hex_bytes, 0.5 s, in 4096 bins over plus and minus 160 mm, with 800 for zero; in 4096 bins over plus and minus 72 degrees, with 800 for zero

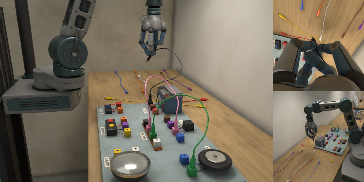R 76 177 1076, 1 100 0, 95 -1 -30, 0, tips 0 -20 158, 10 0 157, 0 -23 109, -10 0 157. Base. Camera 1247, 0 32 95, 100 -1 0

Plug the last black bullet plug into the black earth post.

19D7068147D384146FFFF800800800800800800800800800800800800800800800
